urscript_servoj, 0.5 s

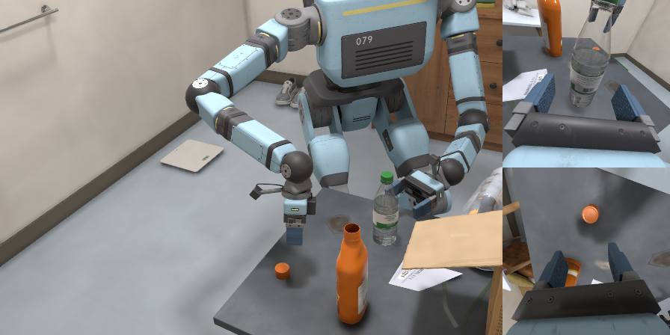R joints 75 55 -84 82 -109 78 -42, 690 -474 136, 16 -13 -98, -93 30 -19, 67. L joints 30 -1 -42 78 -102 35 -58, 626 -158 101, 31 -94 -13, -95 -31 0, 94. Torso joints 231. Camera 1666 -702 979, -83 12 -54, 21 97 -11
servoj([1.3177, 0.9529, -1.4721, 1.4296, -1.8972, 1.3669, -0.7386]) # right
rq_move(74) # right
servoj([0.5271, -0.0138, -0.7360, 1.3578, -1.7716, 0.6058, -1.0143]) # left
rq_move(0) # left
set_torso([0.231])

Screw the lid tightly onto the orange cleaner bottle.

servoj([1.2905, 0.9493, -1.4857, 1.2894, -1.7147, 1.3592, -1.8209]) # right
servoj([0.5272, -0.0137, -0.7366, 1.3589, -1.7731, 0.6056, -1.0126]) # left
